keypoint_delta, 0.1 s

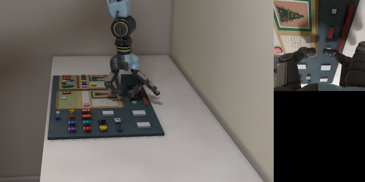R -29 645 1710, 4 100 1, 99 -4 14, 19, tips 0 -22 158, 30 123 159, 0 20 160, -30 124 157. Camera 1542, 1 34 94, 100 -3 0

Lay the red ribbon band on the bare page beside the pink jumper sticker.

R547501515495501497504500498t500500500i500502498m500500500r500500500
